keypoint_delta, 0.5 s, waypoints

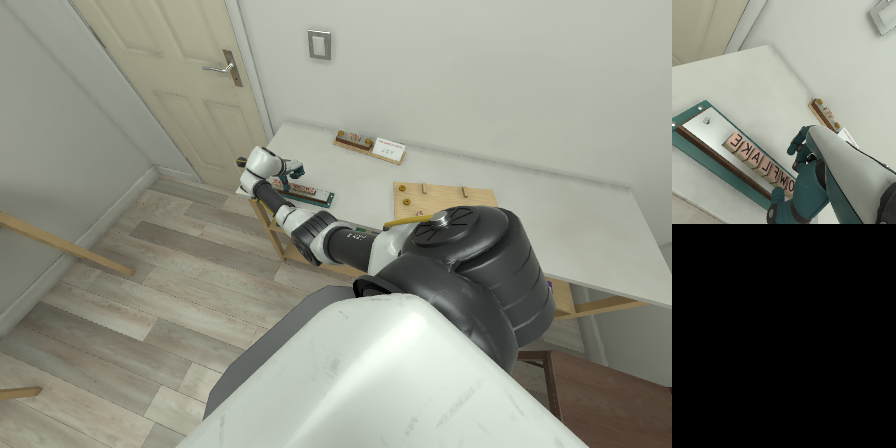R -162 651 581, 16 99 -5, 27 0 96, 31, tips 16 15 108, 16 79 108, 6 44 76, -10 40 66, -22 39 60. Base. Head -43 58. Camera 708, 0 85 52, 100 0 0

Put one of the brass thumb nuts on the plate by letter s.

R499484500502499504500499495t500500500i500500500m500500500l500500500 B500500500
